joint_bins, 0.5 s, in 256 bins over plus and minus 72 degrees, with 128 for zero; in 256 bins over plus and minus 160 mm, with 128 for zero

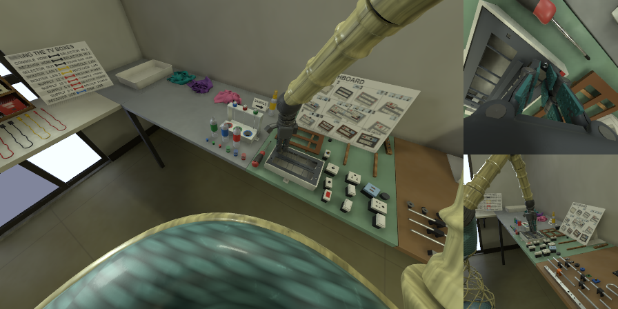R joints 140 -5 20 111 -29 -35 126, 666 -48 57, 2 -13 -99, 99 15 0, 14. Torso joints 579. Base. Camera 122 24 602, 60 20 -77, 31 -95 0

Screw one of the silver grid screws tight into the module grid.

121 147 143 131 86 128 49 32 127 128 128 128
